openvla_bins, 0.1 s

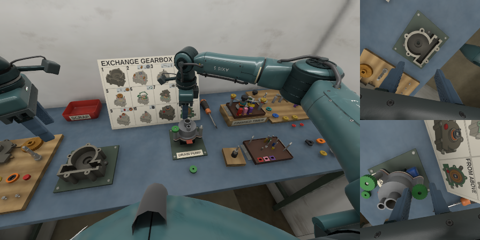R 20 -32 566, 0 72 70, 1 -70 72, 35. L -340 20 359, 0 71 71, 55 59 -59, 58. Base. Head -9 45. Camera 1353, 0 -71 -70

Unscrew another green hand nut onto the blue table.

128 128 128 128 161 159 81 128 128 128 128 128 128 134 128 128 128 128 128
